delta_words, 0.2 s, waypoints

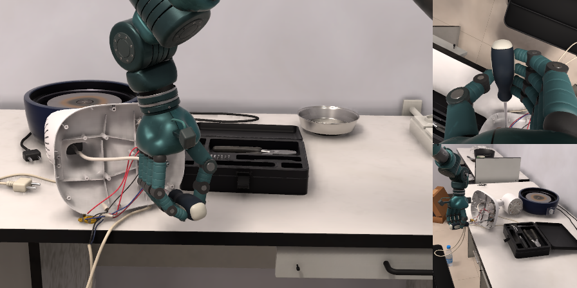R -41 421 951, 24 97 -5, -89 20 -42, 24, tips 0 -24 145, 35 19 146, 12 19 146, -12 18 146, -35 16 146. Camera 510, 1 33 94, 100 -2 0

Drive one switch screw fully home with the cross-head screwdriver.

R away 1 tipnear 3 cw 1 tipleft 6 close 15t500528489i500489496m500485494r500490496l500489496
